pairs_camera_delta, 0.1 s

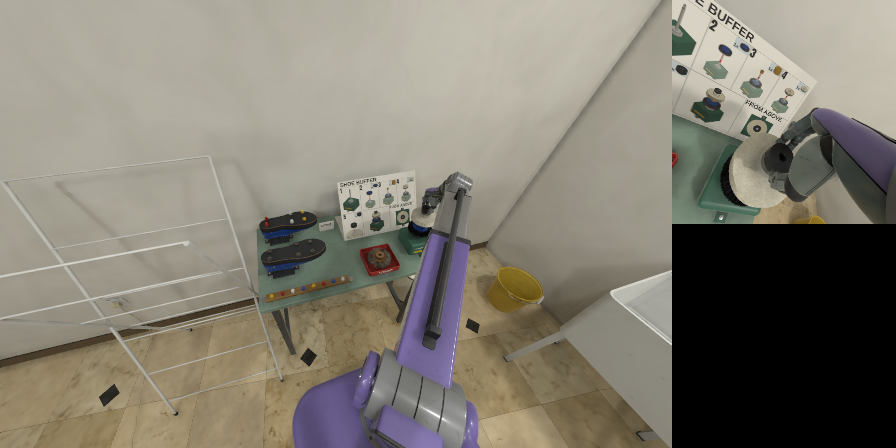R 399 -69 981, -1 72 69, -1 -69 72, 33, tips 13 22 122, 25 70 123, 6 70 122, -8 30 72, -17 31 63. Base. Camera 881, 0 -71 -70

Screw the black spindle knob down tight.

position x=+1 y=+0 z=+0 rotation rx=+0.2 ry=+22.8 rz=+21.8 grip=-15 thumb thumb_x=+5 thumb_y=+20 thumb_z=-6 index index_x=-2 index_y=-10 index_z=-2 middle middle_x=-1 middle_y=-8 middle_z=-3 ring ring_x=+0 ring_y=-1 ring_z=-4 little little_x=+1 little_y=-1 little_z=-3 | base forward=+0 left=+0 turn_left=+0.0
